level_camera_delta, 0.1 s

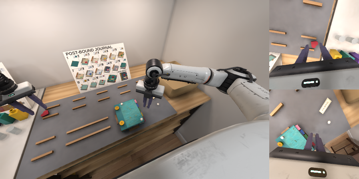R 73 459 302, -1 100 0, 93 1 -36, 14. L -551 451 268, 0 100 0, -75 0 -67, 49. Base. Camera 526, 0 73 69, 100 0 0

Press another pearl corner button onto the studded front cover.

R487489485500500500492 L500500500 B500500500
